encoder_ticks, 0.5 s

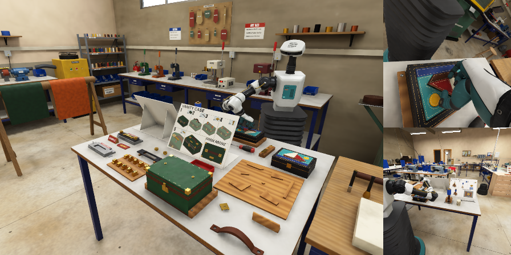R joints 20 56 117 104 -108 -66, 358 -309 886, -2 0 -100, -29 96 1, 20, tips 17 22 107, 17 70 108, 7 45 63, -10 43 56, -22 42 51. Torso joints 272. Base. Camera 1785 -420 1457, -91 -18 -37, -19 98 0
2274,2684,3375,3236,815,1300,20,17,22,107,17,70,108,7,45,63,-10,43,56,-22,42,51,272,0,0,2048

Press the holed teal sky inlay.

2274,2664,3364,3222,798,1292,5,17,27,105,18,64,106,7,44,63,-10,43,56,-22,42,51,272,0,0,2048
